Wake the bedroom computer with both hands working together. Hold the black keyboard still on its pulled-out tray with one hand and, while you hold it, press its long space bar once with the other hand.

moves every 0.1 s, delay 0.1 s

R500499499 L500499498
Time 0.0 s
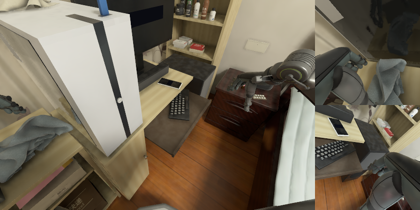C545 R591604369500600500485500599114t518487647i525624648m505625649r485625645l467623622e653588293 L384583313500600500514500401114t518513647i525376648m505376649r485375645l467377622e325539227 E492545

Rt508504502i500504499m500501500
Rt544531501i502518492m500511498r500505499l500501500
Rt569567484i504534480m500527495r498514495l497505497
Rt561597460i506540471m500541486r496535482l492511492
Rt514604444i505529476m501543476r495535480l488519484
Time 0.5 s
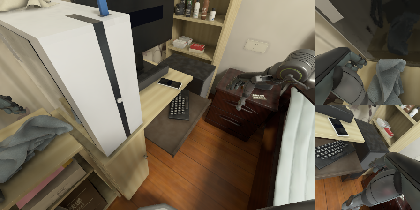C545 R591604369500600500485500599098t576530642i528648637m505644646r484635642l465625621e653588294 L384583313500600500514500401114t518513647i525376648m505376649r485375645l467377622e325539227 E492545

Rt479576455m501524484r496529479l489519482 L499499499
Rt476536479i501506493m500512489r498511491l493512489
Rt487510496i501503497l497506494
Rt495495508i502491508m500475516r501484512l499500499
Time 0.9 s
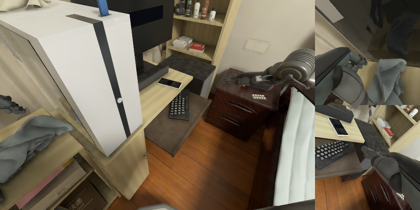C545 R591604369500600500485500599034t571620590i531667620m505677626r480669620l454643606e653588294 L384583313500600500514500401114t518513647i525376648m505376649r485375645l467377622e325539227 E492545

Rt490486516i503483514m501406519r504433524l503469518
R501499499t480479519i503475518m501374474r507385491l514420510
Rt473478517i502477513m501403433r507397442l519405469
Rt479489505i501485507m501461434r504445428l515435444
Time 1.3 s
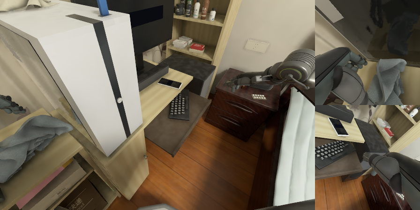C545 R591604369500600500485500599000t560608606i534647637m506587644r485600643l459608625e653588294 L384583313500600500515500401114t518513647i525376648m505376649r485375645l467377622e325539227 E492545

Rt488494502i500494502l508480451
Rt497497498i500499499m500501491l504500481
Rt499499498i500502498r500500496l501501494
R498504505501500501500t500499499i500503498
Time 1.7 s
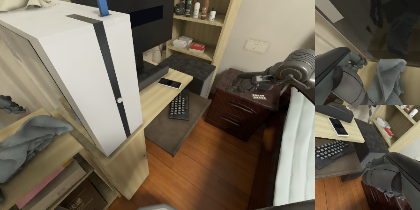C545 R591604369500600500485500599000t539595612i534627647m507548577r489545571l474544568e653588293 L384583313500600500515500401114t518513647i525376648m505376649r485375645l467377622e325539227 E492545

R495511513501501503500t500499500i500504497l500500498
R492521524502501506500i501504497l500501498
R488529533502501508500t500499500i501504497
R486534539503502508500i501505497
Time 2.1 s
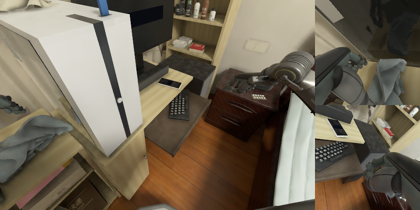C545 R589608375496600501486498599000t539593612i534626648m506548576r488544570l474544565e647598296 L384583313500600500514500401114t518513647i525376648m505376649r485375645l467377622e326539227 E492545

R484536541503503508500i501505497
R484537542503503507500i501505497
R483537542503503507500i500505497
R482537541504503506500i500505497
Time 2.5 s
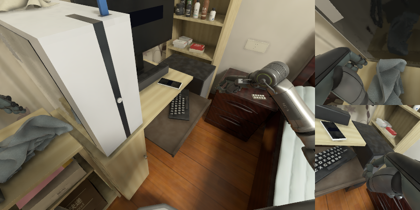C545 R583621389486599503489495599000t539593612i534626648m506548576r488544570l474545565e633614301 L384583313500600500514500401114t518513647i525376648m505376649r485375645l467377622e326539227 E492545

R481536541504504506500i500505497
R481536540504504505500i501505497
R481536541503504505500i501505497
R479536541503504504500i501505497
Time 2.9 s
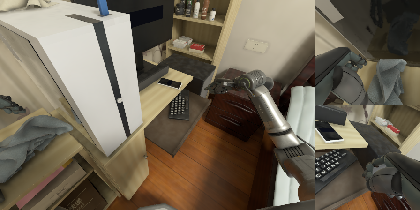C545 R576634404479598507493492599000t539593612i533626648m506548576r488544570l474545565e618624305 L384583313500600500515500401114t518513647i525376648m505376649r485375645l467377622e326539227 E492545

R478534541503504504500i501505497
R479529536503503503500i501505497
R482523529503502502500i501505497
R488515519503502500500i500505497
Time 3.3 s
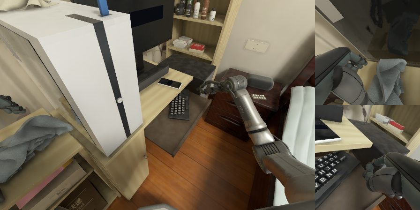C545 R568646418475596509498490599000t539593612i534626648m506548576r488544570l474545565e605628311 L384583313500600500515500401114t518513647i525376648m505376649r485375645l467377622e326539227 E492545

R494507510i500505497
R498501503i500504497
Ri501504497
Ri501504497
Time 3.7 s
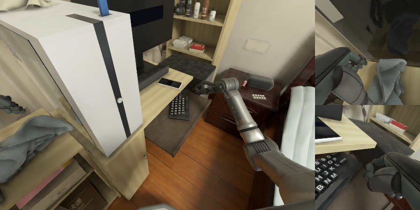C545 R566649422475596511499488599000t539593612i533626648m506548576r488544570l474545565e602629312 L384583313500600500514500401114t518513647i525376648m505376649r485375645l467377622e326538227 E492545

Ri501505497
Ri501505497
Ri501505497
R501498499i501505497
Ri500505497
Ri500505497
Ri500505497
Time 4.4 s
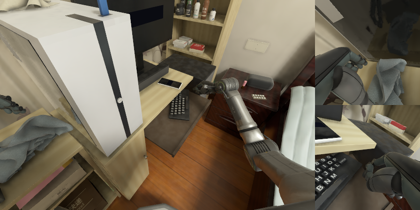C545 R566648422475596512499488599000t539593612i533626648m506548576r488544570l474545565e602629312 L384583313500600500514500401114t518513647i525376648m505376649r485375645l467377622e326539227 E492545

Ri501505497
Ri501505497
R500502503501501501500i501505497
R494512517506503505500i501505497
R487522530510505508500i501505497
R481526534509505507500i501505497
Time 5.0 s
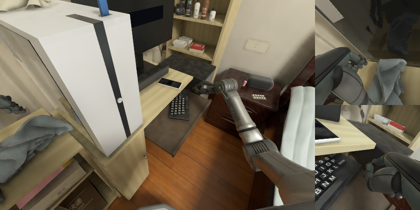C545 R564652427471594517502483598000t539593612i534626648m506548576r488544570l474545565e599630312 L384583313500600500514500401114t518513647i525376648m505376649r485375645l467377622e326539227 E492545

R480523530504504504500i501505497
R481517522500502501500i500505497
R485512513497500498500i500505497
R491505500495499498500i500504497
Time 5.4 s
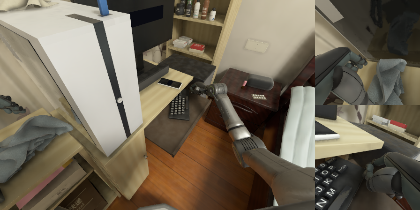C545 R558659435468593520506481598000t539593612i534626648m506548576r488544570l474545565e592630316 L384584313500600500515500401114t518513647i525376648m505376649r485375645l467377622e326539227 E492545

R496498489493499498500i501504497
R499494479492498498500i501504497
R500493473491498497500i501503497
R500493470490497496500i501504496
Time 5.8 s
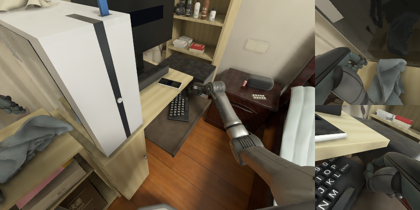C545 R556658430471595511503490599000t539593612i534629647m506548576r488544570l474545565e590629317 L384583313500600500514500401114t518513647i525376648m505376649r485375645l467377622e326538226 E492545

R501493470490496496500
R501493473491496496500i501500497
R501494478492497497500i501499499
R501496486i500498500
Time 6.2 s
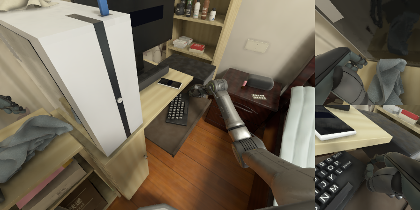C545 R557656420476597500500500600000t539593612i535633642m506548576r488544570l474545565e592630315 L384583313500600500514500401114t518513647i525376648m505376649r485375645l467377622e326538227 E492545

Ri500498501
Ri499497502
hold
Ri499496502
R501499500i499496502
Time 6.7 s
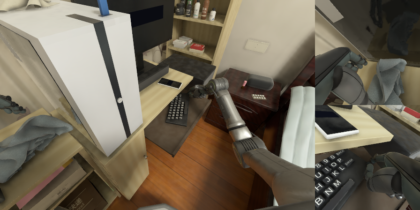C545 R557656419476597498499502600000t539593612i535633642m506548576r488544570l474545565e592630316 L384584313500600500514500401114t518513647i525376648m505376649r485375645l467377622e326539227 E492545

R501494501499500501500
R502489504498502503500i499496503
R500489514495505508500i499498501
R497494522491508512500i500500501
R495503519488507510500i500501500
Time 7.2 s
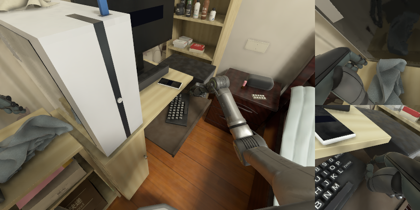C545 R557653421471596495502506600000t539593612i534629645m506548576r488544570l474545565e592626320 L384583313500600500514500401114t518513647i525376648m505376649r485375645l467377622e326539227 E492545

R497508511487505506500
R499506502490502502500
R500501497493500500500
R501497490495498497500
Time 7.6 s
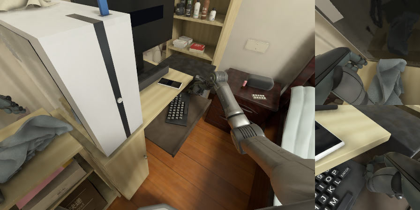C545 R555655424463592483507521598000t539593612i534630645m506548576r488544570l474545565e590620326 L384584313500600500515500401114t518513647i525376648m505376649r485375645l467377622e326538227 E492545

R502495483495496496500
R504495475496494494500
R505495468496492493500
R506496463497491493500
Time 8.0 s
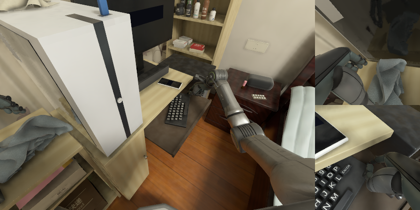C545 R556654418469592477503525597000t539593612i534632644m506548576r488544570l474545565e591622324 L384584313500600500514500401114t518513647i525376648m505376649r485375645l467377622e326538226 E492545

R505497462498490493500
R504498464499491495500i500498500
R502499468499493496500i500497500
R501499479499496498500
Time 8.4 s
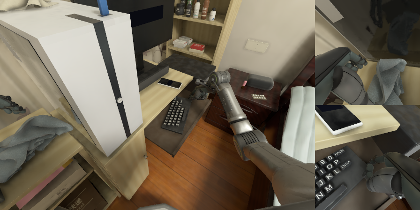C545 R558653405480594473495527596000t539593612i534631644m506548576r488544570l474545565e594627318 L384583313500600500515500401114t518513647i525376648m505376649r485375645l467377622e326538227 E492545

hold
Ri500497501
Ri500496502
hold
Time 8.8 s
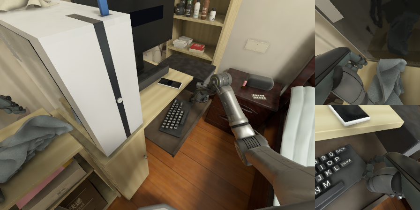C545 R558653402482594472494527596000t539593612i534630644m506548576r488544570l474545565e594628317 L384584313500600500514500401114t518513647i525376648m505376649r485375645l467377622e326539227 E492545

R501499496500499500500
R500500487500498499500i501499501
R499500478501496499500i501500500
R497500472501495499500i501500500
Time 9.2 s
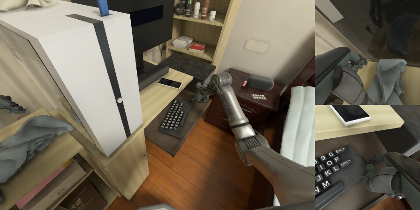C545 R558653400483594472493527596000t539593612i534630645m506548576r488544570l474545565e595630315 L384584313500600500514500401114t518513647i525376648m505376649r485375645l467377622e326538227 E492545

R497500470500495499500
R495499470499495499500
R494499470499495500500
R492499471498495500500
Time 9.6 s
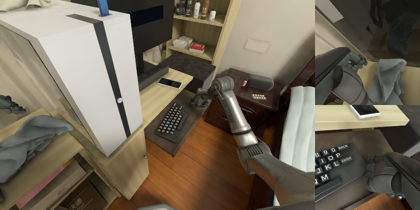C545 R557653390486595472488526596000t539593612i534631644m506548576r488544570l474545565e596634309 L384583313500600500515500401114t518513647i525376648m505376649r485375645l467377622e326538227 E492545

R492499474498495501500
R494499483
hold
R502498500500500500500i500499501
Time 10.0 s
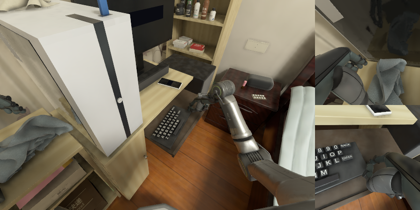C545 R554653382486594470483527595000t539593612i534630644m506548576r488544570l474545565e596637305 L384584313500600500514500401114t518513647i525376648m505376649r485375645l467377622e326539227 E492545

R503497503501501499500
R503497503
Ri500501499
R501499500501500500500i500501499
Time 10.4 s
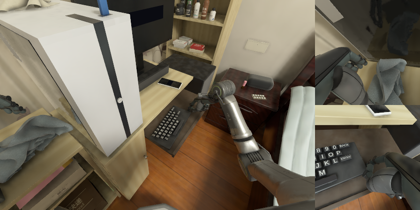C545 R555652382487595471484527595000t539593612i534630645m506548576r488544570l474545565e596636306 L384584313500600500515500401114t518513647i525376648m505376649r485375645l467377622e326539227 E492545

R501499500
hold
E503500
E518497
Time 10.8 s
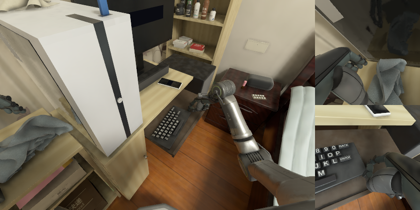C545 R555652383487595472484526595000t539593612i534631644m506548576r488544570l474545565e596636306 L384583313500600500514500401114t518513647i525376648m505376649r485375645l467377622e326539227 E492545

E546492
E580486
E612481
E634478
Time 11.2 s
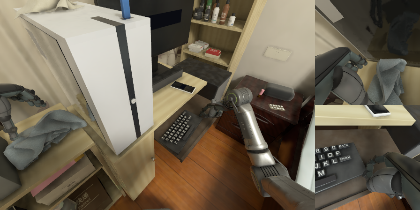C543 R585653367481595475504526596000t539593612i534631644m506548576r488544570l474545565e609637283 L403584335500600500494500400114t518513647i525376648m505376649r485375645l467377622e329539263 E504543

L500499498 E645476
E642476
E626479
E598484
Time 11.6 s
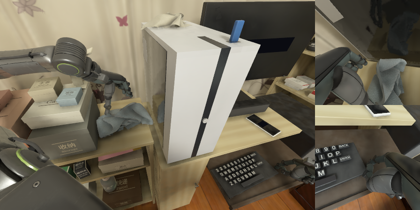C537 R647655293471595490558526577000t539593612i534631644m506548576r488544570l474545565e619639211 L478586369500600500438500421114t518513647i525376648m505376649r485375645l467377622e376541352 E538537

E563490
L499499499
hold
hold
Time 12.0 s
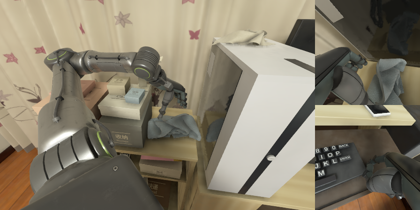C535 R658656250469595498577526559000t539593612i534631644m506548576r488544570l474545565e609640178 L517587369500600500419500441114t518513647i525376648m505376649r485375645l467377622e414542381 E554535

hold
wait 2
R500485499 L498499495499504501500
R499470499 L497499490497508503500
R493460499502502503500 L497497484494514504500
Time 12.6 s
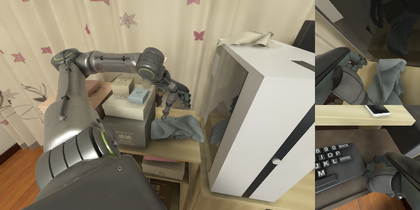C535 R658655249469595498577526558000t539593612i534631644m506548576r488544570l474545565e609639177 L518587369500600499418499443114t518513647i525376648m505376649r485375645l467377622e415542381 E554534

R486461498504504506500 L497496480493517504500
R481469498505505508500 L497493478492519503500
R479479498505505509500 L498491476491520502500
R479488498505505509500 L500487477491520500500
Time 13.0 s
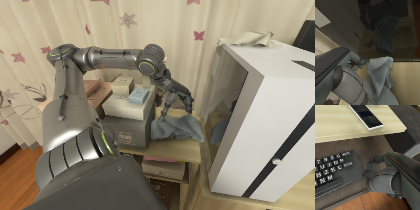C535 R654641249463593504578528556000t539593612i534631644m506548576r488544570l474545565e615634174 L517586361493599492408490462114t518513647i525376648m505375649r485375645l467377622e413535379 E554534

R479495498506506509500 L502484477491520498500
R479499498506506509500 L503481477491519495500
R479500498506506509500 L504479478491518494500
R479500498506506509500 L504480482492515493500
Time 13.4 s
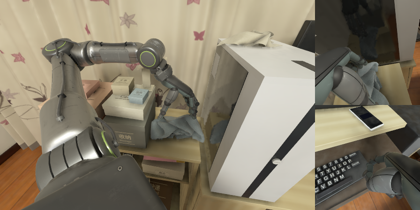C535 R646639249455588513579533552000t539593612i534631644m506548576r488544570l474545565e614635169 L518581353492598483401490487114t518513647i525376648m505375649r485375645l467377622e412529377 E554534

R480501498505505509500 L504483487493511493500
R486500499504504506500 L502489493496506496500e498489495
L501494496e500502501
L500498498499501499500
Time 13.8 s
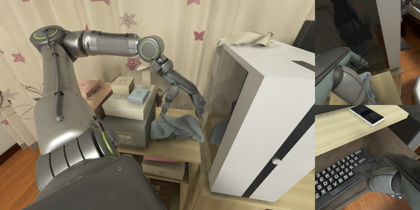C535 R640639249448583521579537549000t539593612i534631644m506548576r488544570l474545565e611637166 L520576349496597477400496500114t518513647i525376648m505375649r485375645l467377622e412524375 E554534

hold
hold
hold
hold
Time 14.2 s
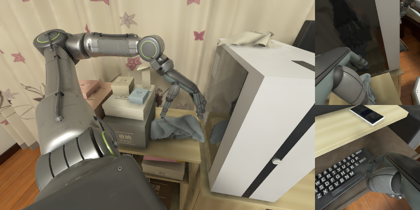C535 R639639249448583521579537549000t539593612i534631644m506548576r488544570l474545565e611636166 L520576349496597477400496500114t518513647i525376648m505375649r485375645l467377622e412526376 E554534

hold
R500500499 L498498499
L498497499
Re497499502 L498495499e500494499
R499500499e495497502 L498493499e500492499
Re493496502 L498490499e500490500
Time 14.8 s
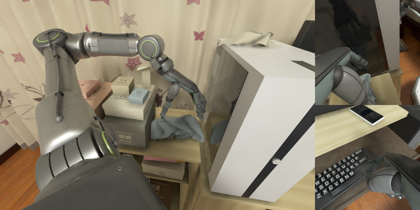C535 R640640249448583521579537549000t539593612i534631644m506548576r488544570l474545565e611636166 L520575349496597476400496500114t518513647i525376648m505375649r485375645l467377622e412525375 E554534

Re492495502 L498488499e500491501
Re491494501 L498486499e500489501
R500500499e490492501 L498484499e500487501
Re489491501 L498482499e500485501
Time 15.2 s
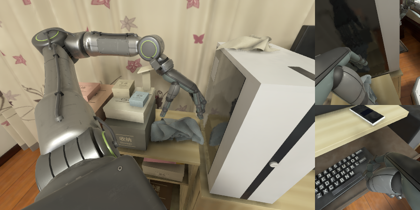C535 R639643249448583521579537549000t539593612i534631644m506548576r488544570l474545565e609639166 L520575349496597476400496500114t518513647i525376648m505375649r485375645l467377622e412525375 E554534

Re488490502 L498480499e500483501
Re487489502 L498478499e500482501
Re486487502 L498476499e500480501
Re485486502 L498475499e500479501
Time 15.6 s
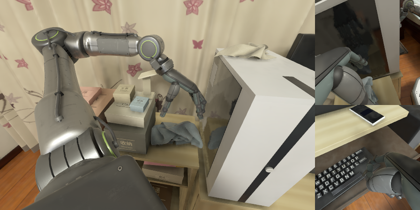C535 R639651249448583521579537549000t539593612i534631644m506548576r488544570l474545565e603642166 L520575349496597477400496500114t518513647i525376648m505375649r485375645l467377622e412524375 E554534

Re485485502 L498474499e500478501
Re485485502 L498473499e500477501
Re485484502 L498472499e500477501
Re486483502 L498471499e500476501
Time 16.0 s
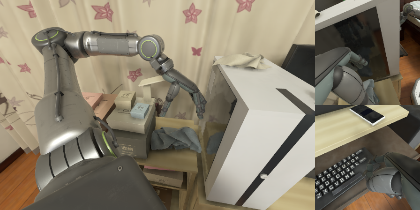C535 R639658249448583521578537549000t539593612i534631644m506548576r488544570l474545565e599645166 L520575349496597477400496500114t518513647i525376648m505375649r485375645l467377622e412525375 E554534

Re486483503 L498471499e500475501
Re486483503 L498471499e500475500
Re487482503 L498471499e500475500
Re487482503 L498472499e500476501
